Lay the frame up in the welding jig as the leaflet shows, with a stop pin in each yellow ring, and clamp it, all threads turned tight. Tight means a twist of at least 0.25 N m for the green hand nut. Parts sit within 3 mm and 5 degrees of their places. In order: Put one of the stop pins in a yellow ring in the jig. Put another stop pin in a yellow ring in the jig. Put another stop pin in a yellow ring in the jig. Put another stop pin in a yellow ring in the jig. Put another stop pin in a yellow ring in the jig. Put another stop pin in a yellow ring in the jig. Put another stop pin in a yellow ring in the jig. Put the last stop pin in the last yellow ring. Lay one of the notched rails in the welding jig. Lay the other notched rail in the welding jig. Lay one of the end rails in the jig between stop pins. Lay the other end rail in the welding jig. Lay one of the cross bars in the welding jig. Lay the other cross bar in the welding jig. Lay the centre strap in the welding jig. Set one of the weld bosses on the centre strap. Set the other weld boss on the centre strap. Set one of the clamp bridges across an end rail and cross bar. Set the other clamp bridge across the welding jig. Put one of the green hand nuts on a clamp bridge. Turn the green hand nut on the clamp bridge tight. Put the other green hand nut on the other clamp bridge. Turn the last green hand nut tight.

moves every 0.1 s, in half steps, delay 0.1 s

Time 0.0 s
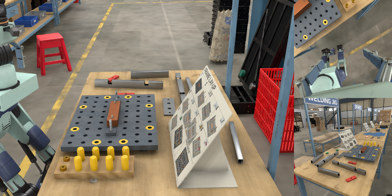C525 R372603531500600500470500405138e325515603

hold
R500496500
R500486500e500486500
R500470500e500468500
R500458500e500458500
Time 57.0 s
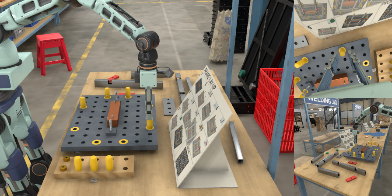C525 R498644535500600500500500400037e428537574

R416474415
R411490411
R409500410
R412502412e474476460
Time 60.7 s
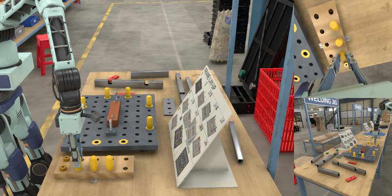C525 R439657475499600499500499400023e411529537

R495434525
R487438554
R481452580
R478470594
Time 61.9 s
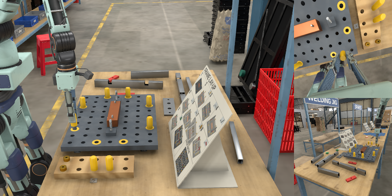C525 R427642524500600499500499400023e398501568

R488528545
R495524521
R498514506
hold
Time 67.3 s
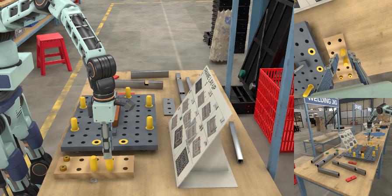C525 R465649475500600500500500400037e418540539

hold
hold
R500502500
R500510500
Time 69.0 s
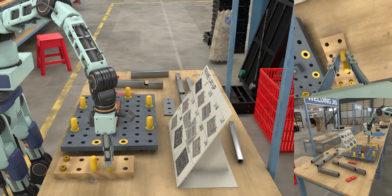C525 R465658476500600500501500400023e420545537

hold
R500498500
R500488500
R502474501
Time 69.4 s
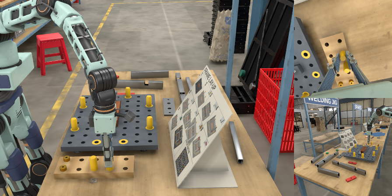C525 R465658475500600500501500400023e419544537

R503452507
R505436518e498458528
R511436547
R521452575
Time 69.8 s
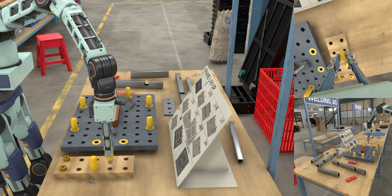C525 R466647478500600499501499400023e419539540

R524474592
R526490596
R524502595
R523508589
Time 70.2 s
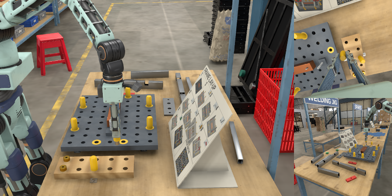C525 R472643501500600499500499400023e420528556

R516518567
R511524540
R505522518
R503512507
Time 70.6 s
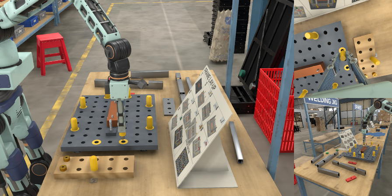C525 R474647511500600499500499400023e422528562

hold
R500500500
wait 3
R498502499
R498506499
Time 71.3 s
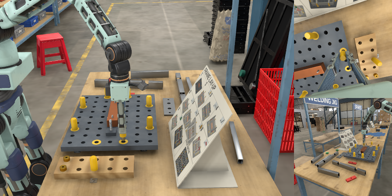C525 R474648511500600499501499400023e422528561

R500510500
R501510498
R501508498e507510505
R500508500
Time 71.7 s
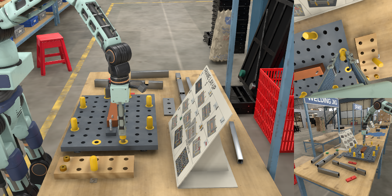C525 R474650511500600500501500400023e423529561

R500510500
R500510500
R501510498
R501510498
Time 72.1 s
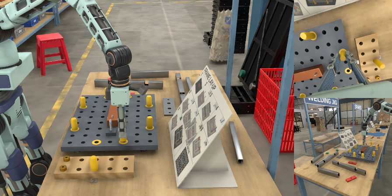C525 R474653511500600500501500400023e424532561

R500510500
hold
R500498500
hold
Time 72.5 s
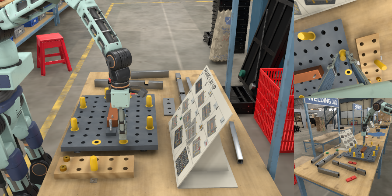C525 R475654511500600500501500400023e424532561

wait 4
R500500500500500500514
hold
hold
hold
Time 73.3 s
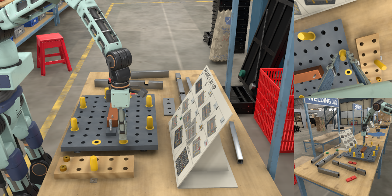C525 R475654511500600500501500400036e424532561

hold
R498494499
R498484499
R498462499
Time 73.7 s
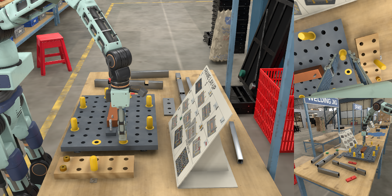C525 R474653511500600500501500400037e424532561

R498440496
R484436477
R469444449
R454462429
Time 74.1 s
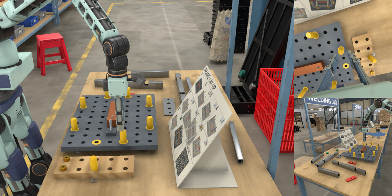C525 R471640505500600499500499400037e419524560

R448480420
R446494416
R448502417
R450516421
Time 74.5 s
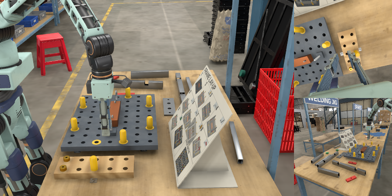C525 R460638487500600500501500400037e414524549

R454530426e495526455
R466540444
R481544472
R494536491
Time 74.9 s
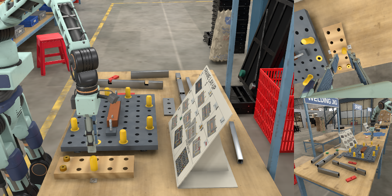C525 R452646476499600500501500400037e414530540

R499520497
R500508500
R500502500
hold
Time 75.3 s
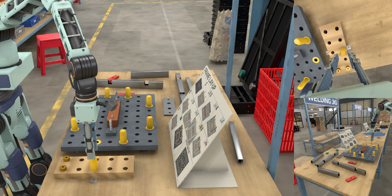C525 R452649475499600500501500400037e414531540

hold
R502510501
R500524500
R500538500
R500544500
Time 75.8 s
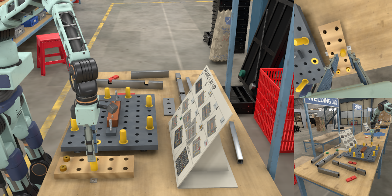C525 R452653475499600500501500400037e415534539

R500536500498500499500
R500520500
hold
hold
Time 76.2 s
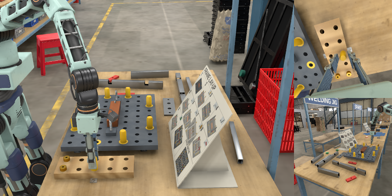C525 R452658475500600499501499400037e416537538

R500500500500500500475
hold
hold
hold
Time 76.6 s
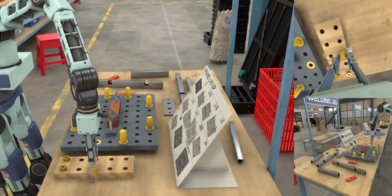C525 R452658475500600499501499400023e416537538

hold
hold
R500498500
R500488500
R500474500
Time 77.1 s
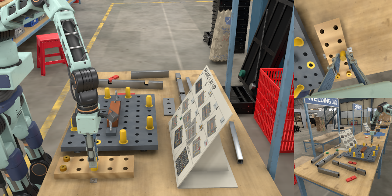C525 R452658475500600499501499400023e416536538

R499452504
R499438516
R497438547
R496454575e492442560
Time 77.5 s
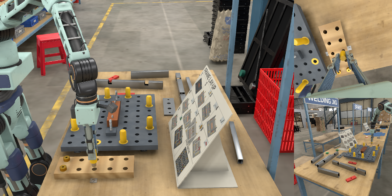C525 R452648478500600499500499400023e413527543

R495472591e495448567
R493490598e495458563
R492502596
R493508590
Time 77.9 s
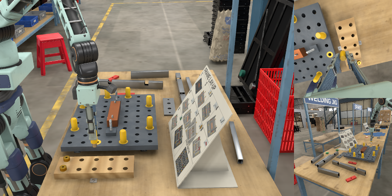C525 R450643498500600498501498400023e412516557

R496516568
R498524542
R497522518
R499514504
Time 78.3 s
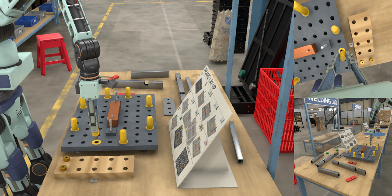C525 R450646510500600499500499400023e412515562

hold
hold
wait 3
R500502500
R500506500
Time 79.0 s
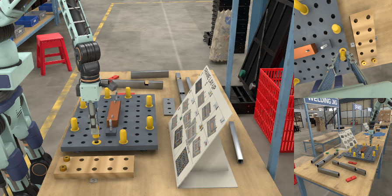C525 R450648511500600499500499400023e413516561

R500510500
R500510500
R500510500
R500510500
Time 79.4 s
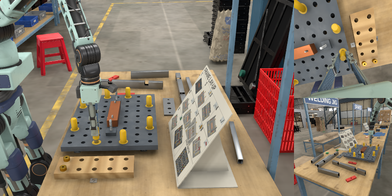C525 R449650511500600499501499400023e414517560

R501510498
R501510498
R498510499
R498510499
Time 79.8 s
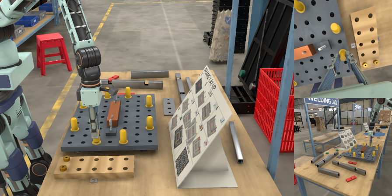C525 R450653511500600499501499400023e414518559

R500508500502500501500
R500504500
hold
hold
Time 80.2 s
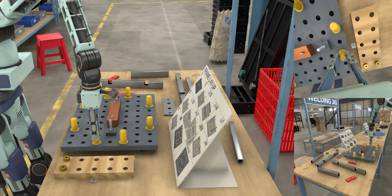C525 R450654511500600500501500400023e415519559

R500502500500500500514
hold
hold
hold
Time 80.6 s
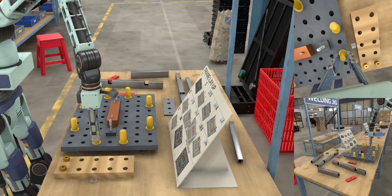C525 R450655511500600500501500400037e415519559

R500498500
R500486500
R500468500500500500509
R499442504
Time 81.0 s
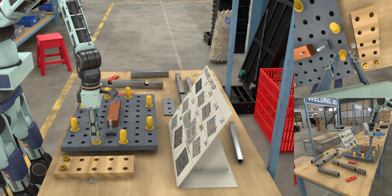C525 R450653511500600500501500400037e414517560

R501426516500502500500
R507438553e475458553
R511464593500502500500e482466568
R517484616500502500500e486474573
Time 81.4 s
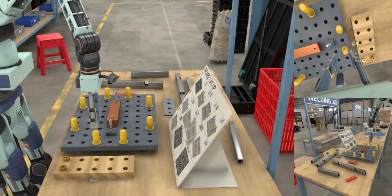C525 R450640516500600500500500400046e409510566

R515494622500504500500
R515500622501504503500
R517502623502504501500
R515502625
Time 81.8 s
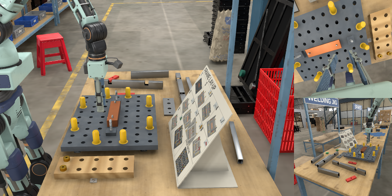C525 R454638545500600499497499400046e405505585

R515500622502502501500
R517500623502504501500
R517500623e486504569
R516500621500502500500e486506566
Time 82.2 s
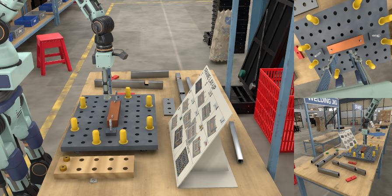C525 R457638569500600500495500400046e402504595

R515500622500502500500e487508561
R517500623501504498500e486510559
R515500622503504499500e487514557
R515500625502504501500
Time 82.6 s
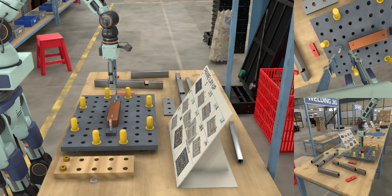C525 R460638596500600499492499400046e399506610

R517500623
R517500623501502498500
R517500623501504498500
R515500622
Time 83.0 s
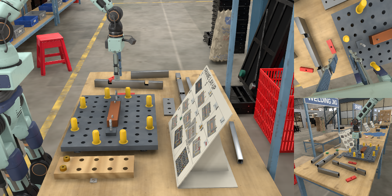C525 R464638627500600499489499401046e396512626

R515500622503502499500
R515500622503504499500e495542553
R515510615
R510544590
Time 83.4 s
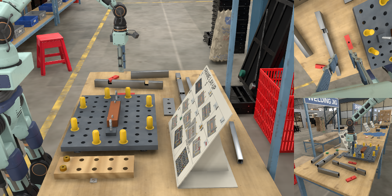C525 R467638654500600500487500401046e396522637

R508574555501502498500
R506580526
R503564507
R500540500
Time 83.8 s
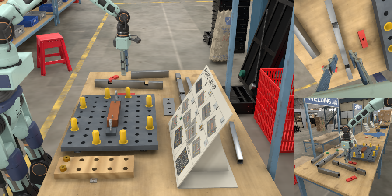C525 R469653665500600499486499401046e400533642

R501518498
R501504498
hold
R500500500
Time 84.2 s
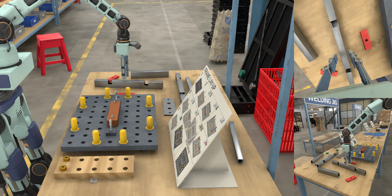C525 R469656664501600500486500401046e400535642

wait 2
R501502498
R508510498
R513520499499498502500
R511536498
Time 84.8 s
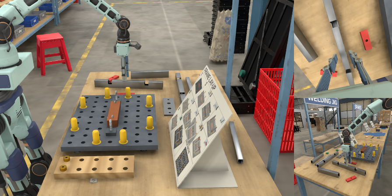C525 R470658664501600500486500401046e402537642

R506546499
R503536499
R502520501501500498468
hold
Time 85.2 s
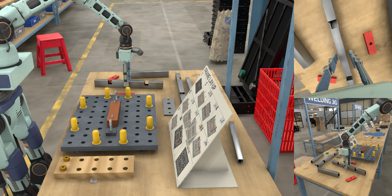C525 R471666664500600499487499401046e405542643

hold
R500500500
hold
hold
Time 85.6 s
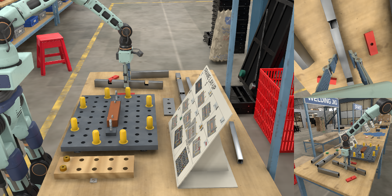C525 R471666664501600500487500401046e405542643

hold
hold
hold
hold
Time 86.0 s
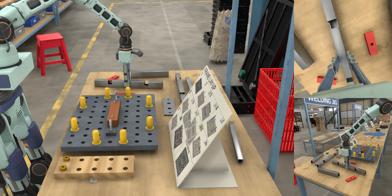C525 R471666664501600500487500401026e405542643

R500498500
R500488500
R500470500
R502440501
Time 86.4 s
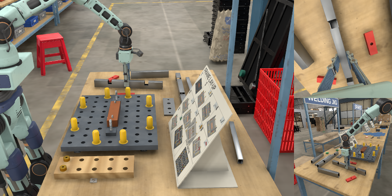C525 R471664664500600500487500401025e404541643

R499414497e473452496
R497388493500502500500e469440493
R495380487498506499500e467432484
R484400460498518499500
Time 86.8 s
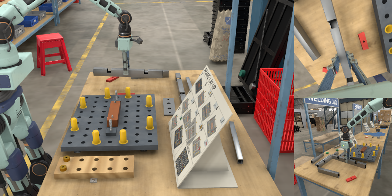C525 R471643663501600500485500401025e398528640

R471434429500528500500
R464464404502538501500
R460486389499544502500
R458498385499544502500
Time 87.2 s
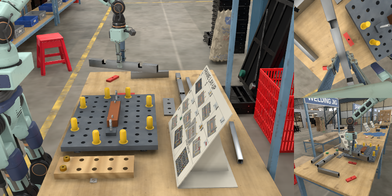C525 R464634643501600500458501409025e391514633

R456498384499544502500e482464470
R455494386499546502500
R454494388499546502500
R456496389499544502500
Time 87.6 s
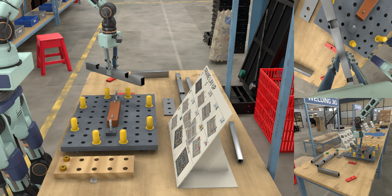C525 R454634618501600500429501429025e388506625

R457498387499544502500
R458496385497544501500
R456496384497546501500
R457496387500546500500e506488467
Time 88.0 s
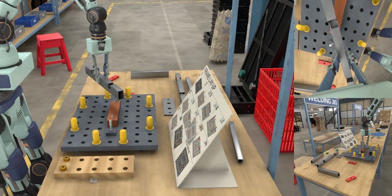C525 R444634593501600500409500458025e387501616

R455496386499546502500e511492466
R457496387497544501500e512492462
R459506391497542501500e523500463
R470542421500532500500e550520467
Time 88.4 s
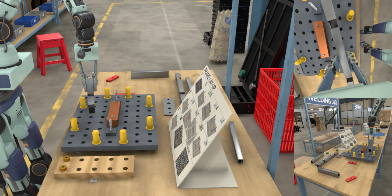C525 R436635571500600500401500487025e389499610

R483576454497518501500e569542470
R492582480497508501500e565544480
R495562497e547536484
R497534501e525520488
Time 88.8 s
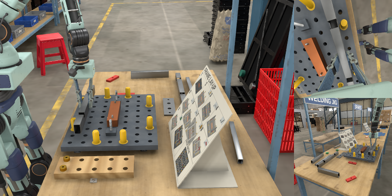C525 R432652562500600500400500500025e405508602

R499514502e511510495
Re501502498
hold
hold
hold
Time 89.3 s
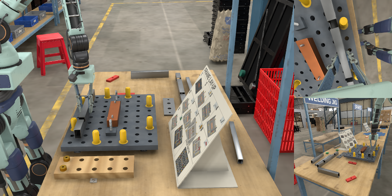C525 R432654562500600500400500500025e407509601

hold
R497498501
R494500501
R492502502
R490504500
R494504498502500501500
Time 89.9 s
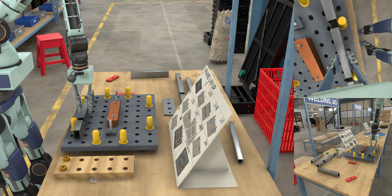C525 R431655562500600500400500500025e407509600

R498506499
R497506501
hold
hold
